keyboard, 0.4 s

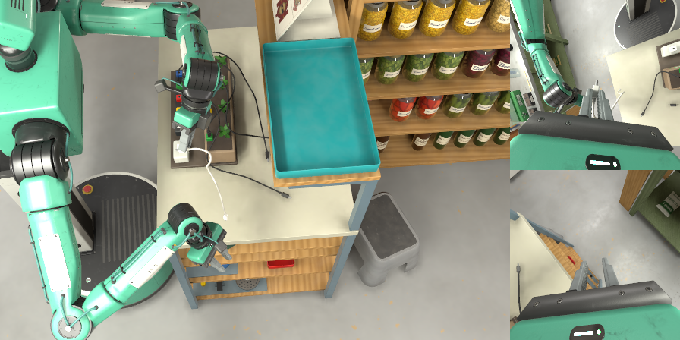R -104 1446 499, 41 89 -21, -44 -1 -90, 28. L -192 1192 723, -27 89 -37, 36 45 82, 11. Base. Camera 1649, -1 88 48, 100 1 0

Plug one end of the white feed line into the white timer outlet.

L> x10
